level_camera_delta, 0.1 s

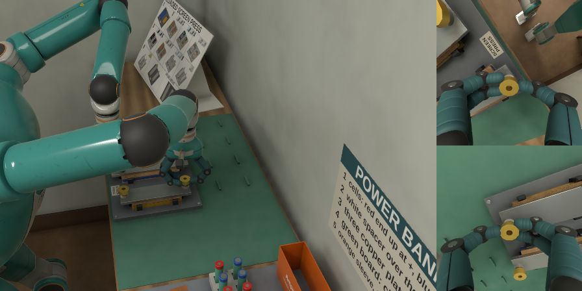R -74 819 988, 0 100 1, -100 0 3, 18, tips 0 -19 129, 12 15 130, -12 16 130. L -269 824 1059, -1 100 0, -92 0 39, 18, tips 0 20 130, 12 -15 130, -12 -16 130. Base. Camera 1690, 1 58 82, 100 -1 0

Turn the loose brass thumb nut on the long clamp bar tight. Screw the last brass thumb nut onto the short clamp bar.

R500500501500559501485t500504499i500496499m500495498 L500499500500557500485t500496498i500503499m500505498 B500500500
